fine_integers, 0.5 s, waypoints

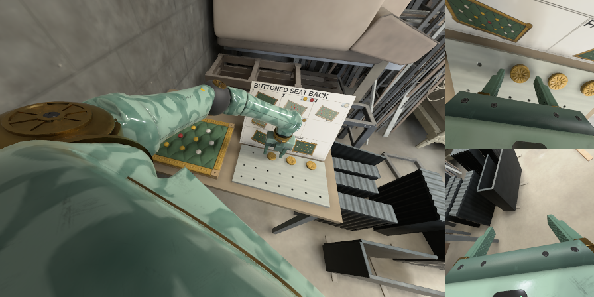R 77 -501 655, 64 -37 -68, -65 -74 -21, 110. L 531 139 897, 0 0 -100, 45 -89 0, 62. Base. Head 43 54. Camera 86 49 1477, 43 40 -81, 68 -73 0
7721,-50051,65510,25635,-10976,12179,11000,53109,13926,89690,30543,7229,18,6229,0,0,0,7467,9493

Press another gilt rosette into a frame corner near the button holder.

7702,-50058,65509,25635,-10978,12178,11000,53104,13954,87944,30538,7228,42,6229,-7,-14,3,7462,9492
